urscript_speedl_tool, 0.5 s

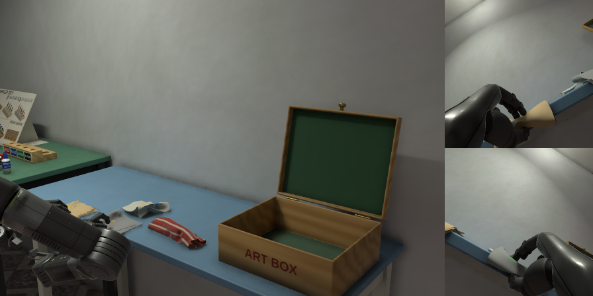R -388 618 1370, 45 37 81, 24 -93 29, 28, tips 15 29 124, 24 63 126, 6 81 125, -10 40 66, -22 39 59. L -550 617 1503, 71 37 59, -24 93 -29, 19, tips 15 -28 125, 24 -61 126, 6 -63 126, -10 -41 66, -22 -39 59. Base. Camera 615, 0 25 97, 100 1 0

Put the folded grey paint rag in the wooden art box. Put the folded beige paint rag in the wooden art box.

speedl(in_tool([0.000, 0.013, -0.001, -0.06, 0.00, -0.01]), a=5) # right
rq_move(234) # right
set_thumb([0.000, 0.006, 0.001]) # right
set_index([0.001, -0.019, 0.001]) # right
set_middle([0.000, -0.019, 0.000]) # right
set_ring([0.000, 0.000, 0.000]) # right
set_little([0.000, 0.000, 0.000]) # right
speedl(in_tool([0.000, -0.013, -0.001, 0.05, 0.00, 0.00]), a=5) # left
rq_move(255) # left
set_thumb([0.001, -0.015, 0.000]) # left
set_index([0.000, 0.018, -0.001]) # left
set_middle([0.000, 0.016, 0.000]) # left
set_ring([0.000, 0.000, 0.000]) # left
set_little([0.000, 0.000, 0.000]) # left
set_base([0.000, 0.000, 0.000])
